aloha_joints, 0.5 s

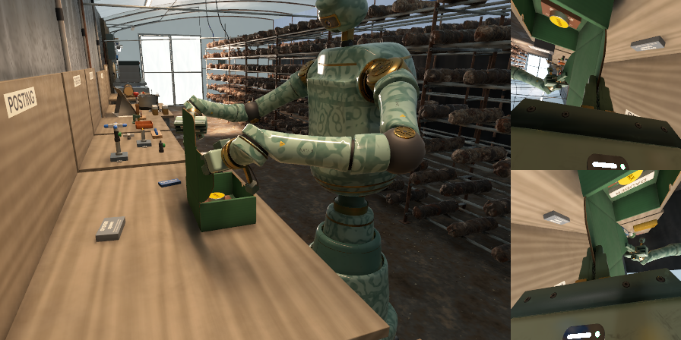R joints 56 36 -43 84 119 -69 -33, 585 -111 199, 24 85 -47, -96 28 0, 2. L joints 53 57 -50 94 129 -54 -41, 559 208 198, 38 -80 -46, 90 43 -1, 2. Torso joints 331. Base. Camera 664 1041 457, -26 -92 -30, -96 27 0
[0.931, 0.992, -0.877, 1.644, 2.249, -0.934, -0.711, 0.02, 0.969, 0.631, -0.755, 1.468, 2.082, -1.208, -0.575, 0.02, 0.331, 0.000, 0.000, 0.000]

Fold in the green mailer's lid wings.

[0.928, 1.116, -1.017, 1.969, 1.446, -0.536, 0.044, 0.04, 0.872, 0.733, -0.809, 1.809, 1.507, -0.889, -0.043, 0.04, 0.332, 0.000, 0.000, 0.000]
